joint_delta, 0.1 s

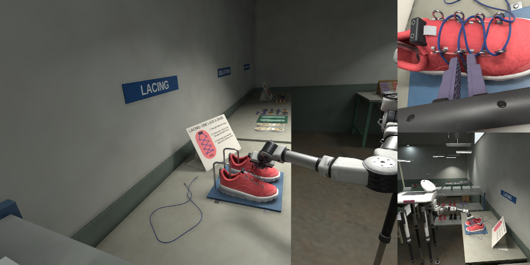R joints -71 78 94 99 69 52 -110, 789 31 110, 32 -66 -68, -95 -16 -28, 11. Torso joints 674. Base. Camera 659 1025 639, 40 -86 -32, -92 -39 -9

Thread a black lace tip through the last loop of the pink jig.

R506485498487494503531500
